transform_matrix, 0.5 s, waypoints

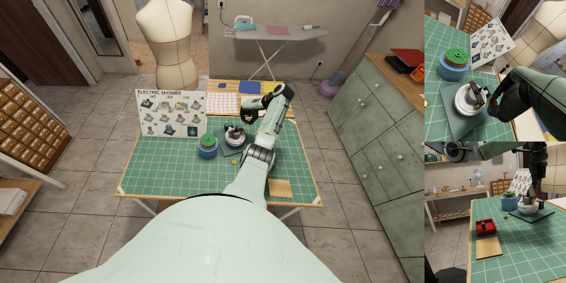R 749 -162 1056, 0 0 -100, 58 82 -1, 8, tips 19 37 148, 21 74 150, 8 54 75, -13 51 67. Camera 103 3 1750, 58 3 -81, 5 -100 0
matrix: -0.816 0.578 -0.005 0.749 0.578 0.816 -0.005 -0.162 0.001 -0.007 -1.000 1.056; gripper: 0.008; thumb: 0.019 0.037 0.148; index: 0.021 0.074 0.150; middle: 0.008 0.054 0.075; ring: -0.013 0.051 0.067

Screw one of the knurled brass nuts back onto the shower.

matrix: -0.894 0.449 -0.005 0.748 0.449 0.894 -0.001 -0.143 0.005 -0.003 -1.000 1.023; gripper: 0.000; thumb: 0.021 0.050 0.145; index: 0.023 0.061 0.146; middle: 0.008 0.053 0.076; ring: -0.013 0.051 0.068
